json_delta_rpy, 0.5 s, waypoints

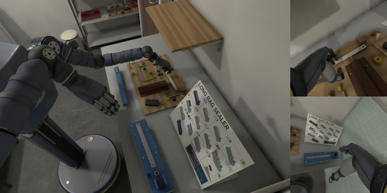R 440 29 439, 0 0 -100, 100 0 0, 96, tips 15 -12 123, 21 106 124, 4 106 125, -13 107 122, -28 104 102. L 541 567 47, 9 -17 -98, -83 -55 2, 15, tips 17 -26 106, 17 -68 107, 6 -44 74, -10 -40 65, -21 -40 59. Camera 728 -245 931, -24 55 -80, 95 30 -8

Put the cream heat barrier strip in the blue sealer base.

{"right": {"position": {"x": -0.2, "y": 0.0, "z": 0.0}, "rotation": {"roll": 0.0, "pitch": 0.1, "yaw": 0.0}}, "left": {"position": {"x": 31.6, "y": 10.9, "z": -17.9}, "rotation": {"roll": 0.1, "pitch": -1.6, "yaw": 0.8}, "grip": 0.17, "thumb": {"thumb_x": -0.1, "thumb_y": 0.7, "thumb_z": 0.2}, "index": {"index_x": -0.2, "index_y": -0.7, "index_z": 0.2}, "middle": {"middle_x": 0.1, "middle_y": 0.0, "middle_z": 0.2}, "ring": {"ring_x": 0.0, "ring_y": 0.0, "ring_z": 0.1}, "little": {"little_x": 0.1, "little_y": 0.2, "little_z": 0.6}}}
